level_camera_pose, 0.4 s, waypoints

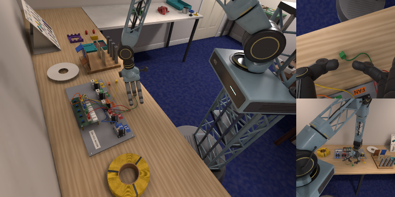R -1 700 734, 21 98 -1, 18 -5 -98, 31, tips 0 -28 158, 30 123 158, 0 26 160, -30 120 161. Base. Camera 762, 9 72 69, 99 -12 0
R500675433521598499518495402031t500500500i500500500m500500500r500500500 B500500500

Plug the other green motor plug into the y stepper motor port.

R499677433533592520564494423031i500502498r500504496
